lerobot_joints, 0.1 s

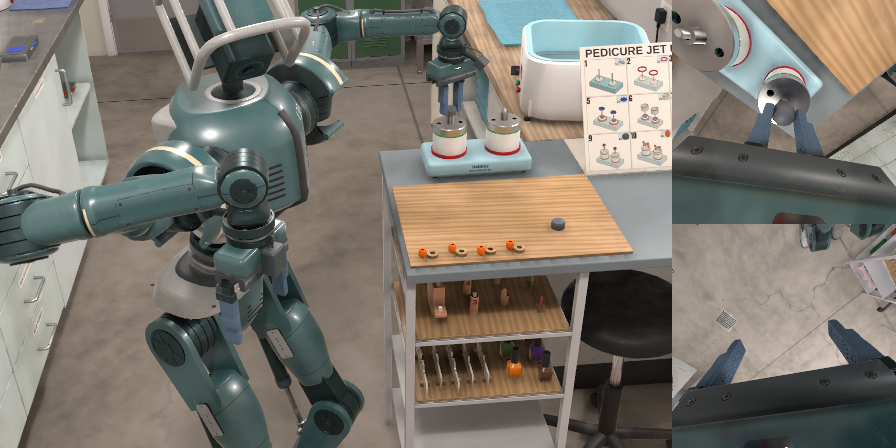R joints 14 111 10 120 -60 100 -148, 299 -376 291, 0 0 -100, 0 100 0, 110. L joints 81 119 -78 101 95 -93 132, 201 617 159, 0 0 -100, -51 -86 0, 28. Torso joints 429. Base. Camera 873 -1181 1040, -41 74 -53, 89 46 -4
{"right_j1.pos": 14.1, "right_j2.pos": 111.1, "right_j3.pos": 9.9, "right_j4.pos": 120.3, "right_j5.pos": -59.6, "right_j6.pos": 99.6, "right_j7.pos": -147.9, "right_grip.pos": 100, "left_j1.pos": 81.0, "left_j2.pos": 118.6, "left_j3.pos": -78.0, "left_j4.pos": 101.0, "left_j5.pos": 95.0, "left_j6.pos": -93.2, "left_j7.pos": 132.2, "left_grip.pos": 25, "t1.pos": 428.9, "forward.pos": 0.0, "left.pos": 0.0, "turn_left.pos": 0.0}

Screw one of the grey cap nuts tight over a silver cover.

{"right_j1.pos": 14.0, "right_j2.pos": 111.1, "right_j3.pos": 9.9, "right_j4.pos": 120.3, "right_j5.pos": -59.6, "right_j6.pos": 99.5, "right_j7.pos": -147.9, "right_grip.pos": 100, "left_j1.pos": 82.7, "left_j2.pos": 118.5, "left_j3.pos": -79.2, "left_j4.pos": 101.1, "left_j5.pos": 94.3, "left_j6.pos": -93.6, "left_j7.pos": 105.1, "left_grip.pos": 18, "t1.pos": 429.3, "forward.pos": -0.1, "left.pos": 0.1, "turn_left.pos": 0.0}
